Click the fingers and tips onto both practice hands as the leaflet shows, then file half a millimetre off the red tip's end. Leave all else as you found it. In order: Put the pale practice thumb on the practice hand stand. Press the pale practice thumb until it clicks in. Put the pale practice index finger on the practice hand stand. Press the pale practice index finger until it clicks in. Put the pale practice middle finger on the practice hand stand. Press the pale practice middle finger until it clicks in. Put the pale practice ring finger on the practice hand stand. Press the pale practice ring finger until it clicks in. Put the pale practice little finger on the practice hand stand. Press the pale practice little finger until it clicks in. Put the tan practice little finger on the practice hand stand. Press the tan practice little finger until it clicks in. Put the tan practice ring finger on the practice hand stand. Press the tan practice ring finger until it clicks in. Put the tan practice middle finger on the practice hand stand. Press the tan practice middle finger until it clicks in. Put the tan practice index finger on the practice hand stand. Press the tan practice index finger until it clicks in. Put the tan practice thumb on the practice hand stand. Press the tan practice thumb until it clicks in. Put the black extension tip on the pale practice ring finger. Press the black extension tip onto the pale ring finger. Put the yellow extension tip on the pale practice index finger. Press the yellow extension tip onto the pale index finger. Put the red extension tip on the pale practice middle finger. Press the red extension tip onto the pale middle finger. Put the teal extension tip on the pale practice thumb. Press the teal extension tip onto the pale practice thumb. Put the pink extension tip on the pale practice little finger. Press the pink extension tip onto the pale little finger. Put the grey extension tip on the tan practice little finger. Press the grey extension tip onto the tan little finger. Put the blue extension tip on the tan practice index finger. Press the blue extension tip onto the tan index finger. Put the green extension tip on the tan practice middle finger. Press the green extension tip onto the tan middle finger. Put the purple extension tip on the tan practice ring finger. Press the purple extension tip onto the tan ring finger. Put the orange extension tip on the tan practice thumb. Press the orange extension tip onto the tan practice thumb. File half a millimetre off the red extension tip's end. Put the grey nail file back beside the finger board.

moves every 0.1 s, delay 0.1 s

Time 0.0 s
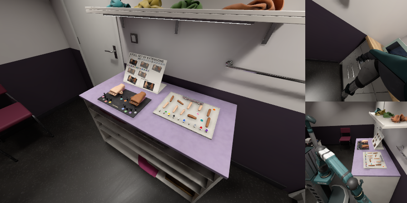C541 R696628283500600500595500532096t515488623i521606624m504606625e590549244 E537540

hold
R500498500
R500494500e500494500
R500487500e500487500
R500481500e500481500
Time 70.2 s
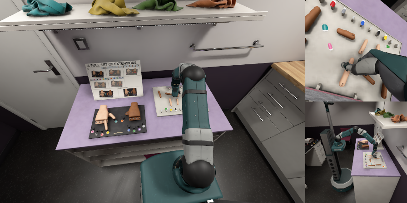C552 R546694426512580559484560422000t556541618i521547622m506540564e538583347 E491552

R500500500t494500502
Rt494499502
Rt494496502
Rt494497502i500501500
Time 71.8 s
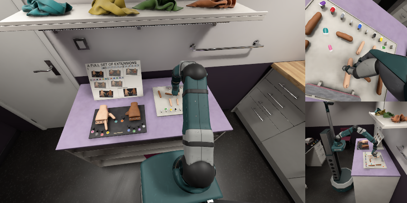C552 R545687425512580559484560422000t546538621i521550622m506540564e538579345 E491552

R471464475500502500500
R459472466500503500500
R450484459500504500500
R445494453500505500500
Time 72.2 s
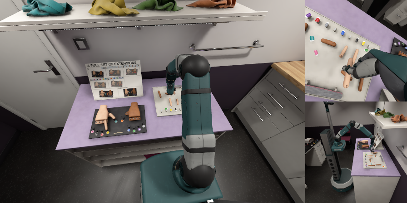C552 R531674413514579559482561423000t546538621i521550622m506540564e532565335 E491552

R443499451500505500500
R442501451500505500500
R443501451
R443501452500502500500
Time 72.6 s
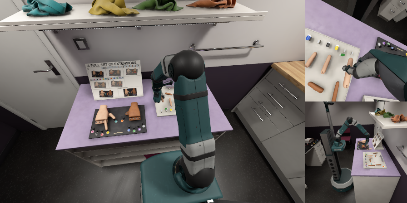C552 R507673392517579559476561425000t546538621i521550622m506540564e521555323 E491552

R441501455500502500500
R438501459500502500500
R435500463
R433500466500501500500
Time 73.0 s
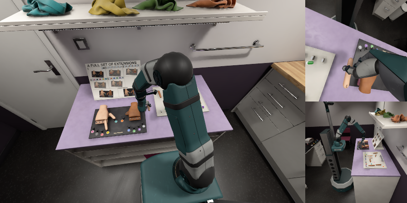C552 R481673374519579558474561426000t546538621i521550622m506540564e510551314 E491552

R432501469500502501500
R431501469500502501500
R430501469500502501500
R430501469500503501500
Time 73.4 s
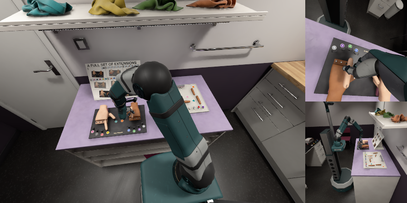C552 R452673360520579558471561426000t546538621i521550622m506540564e497554308 E491552

R430501469500505501500
R430501470500505501500
R434505471500505501500
R441510474500504501500
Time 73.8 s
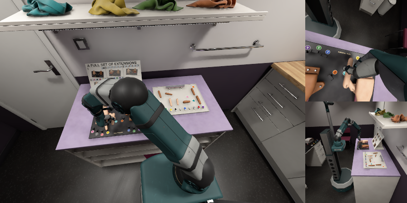C552 R423673347523580556466560428000t546538621i521550622m506540564e482562303 E491552

R454516480
R468521485
R482519492
R492514497501499501500
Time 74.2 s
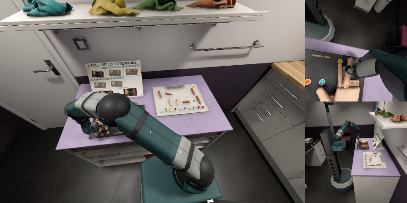C552 R405681339524580555464560429000t546538621i521550622m506540564e469576300 E491552

R498507499
hold
R500500500500500501500
hold
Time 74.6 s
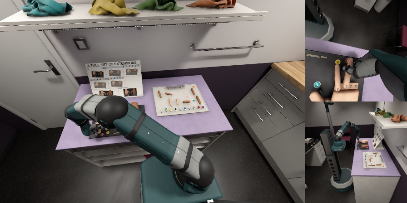C552 R405683339523580555464560429000t546538621i521550622m506540564e468577300 E491552

hold
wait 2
R499500503500499500500
R499501505
R499503508501498501500
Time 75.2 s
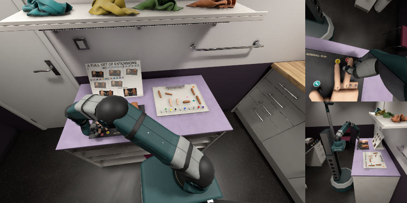C552 R404683340523580556464560429000t546538621i521550622m506540564e468577301 E491552

R499505509
R500504506501499501500
R500503503
R500502500
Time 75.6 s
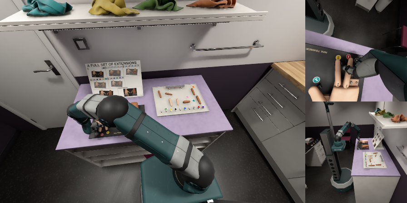C552 R404685342520580557464560429000t546538621i521550622m506540564e468578302 E491552

R500502499500499500500
R501501498
hold
R500500501
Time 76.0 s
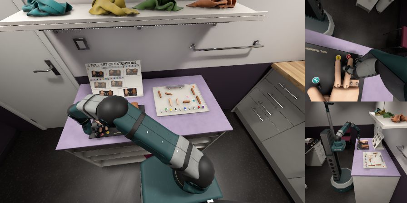C552 R404685342520580557465560428000t546538621i521550622m506540564e468578302 E491552

R500501502
R500502502500501500500
hold
R500500500500500500500
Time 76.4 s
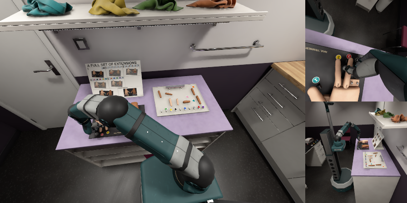C552 R404686343520580557464560429000t546538621i521550622m506540564e467579302 E491552

R500500498
hold
R500501498
R500501499
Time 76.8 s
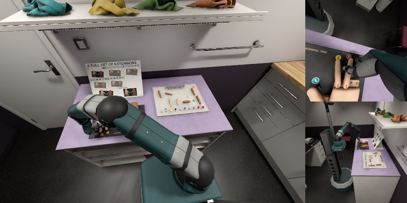C552 R404686342520580557464560429000t546538621i520549622m506540564e467579302 E491552

R500501500
R500501501
hold
hold
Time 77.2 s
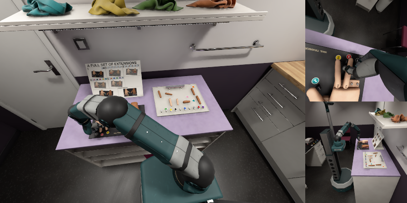C552 R404687342520580557465560428000t547538621i520549621m506540564e467579302 E491552

hold
hold
Rt501499501
hold
hold
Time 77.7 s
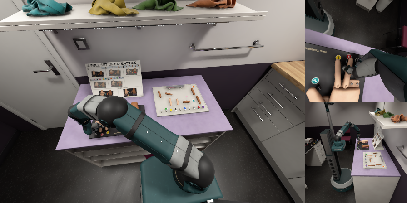C552 R404687342520580557465560429000t548537621i520549621m506540564e467579302 E491552

Rt501501500
Rt502501499
hold
Rt502501499
Rt503501499i500499500
